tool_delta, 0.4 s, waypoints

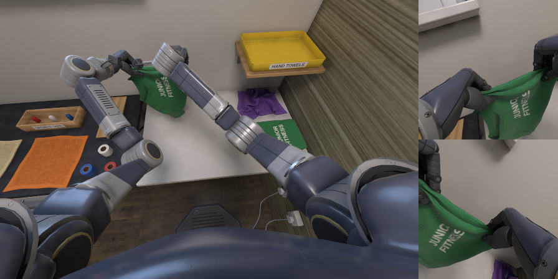R -137 401 574, 1 92 38, -10 -38 92, 1, tips 15 36 125, 22 54 127, 2 51 127, -13 48 122, -28 49 110. L -290 402 558, 38 84 38, 10 37 -92, 2, tips 15 -35 125, 21 -52 126, 1 -52 126, -13 -47 121, -27 -49 109. Base. Head -6 60. Camera 1536, 0 87 50, 100 0 0

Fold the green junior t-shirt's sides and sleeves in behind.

R503470520500500500499t506550470i496471485m503483491r500500499l500501500 L489530518500500500498t506453472i497528485m504515492r500500500l500500500 B500500500
